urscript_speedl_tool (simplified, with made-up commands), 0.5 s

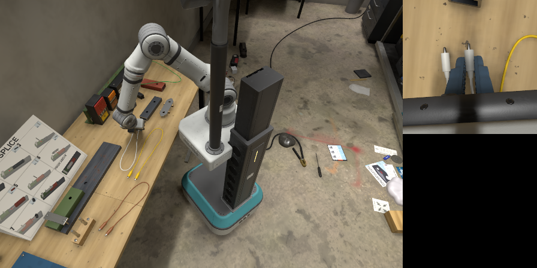R -348 947 818, 4 89 45, 100 0 -8, 11. Base. Camera 985, -1 77 63, 100 2 0

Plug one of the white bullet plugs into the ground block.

speedl(in_tool([0.131, 0.001, -0.259, 0.15, 0.01, -0.27]), a=5)
rq_move(255)
set_base([0.000, 0.000, 0.000])
